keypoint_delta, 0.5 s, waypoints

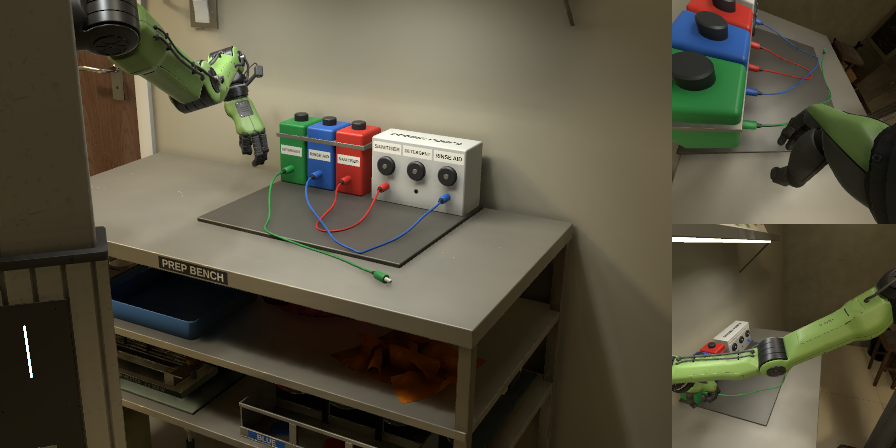R -197 564 1988, -3 96 27, 48 25 -84, 36, tips 15 22 124, 24 72 125, 6 72 125, -10 40 66. Base. Camera 654, 0 35 94, 100 0 0

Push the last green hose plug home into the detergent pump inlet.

R427528473526524438491493422t500500500i500501500m500500500r500500500 B500500500
